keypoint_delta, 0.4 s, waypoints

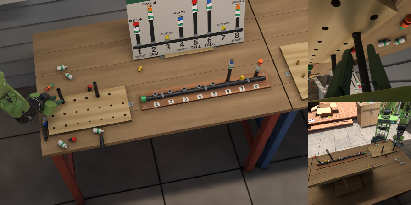R -439 1677 978, 39 71 58, -83 1 55, 26. Base. Camera 1736, -1 87 50, 100 1 0

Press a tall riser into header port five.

R519530523495500503503499498 B500500500
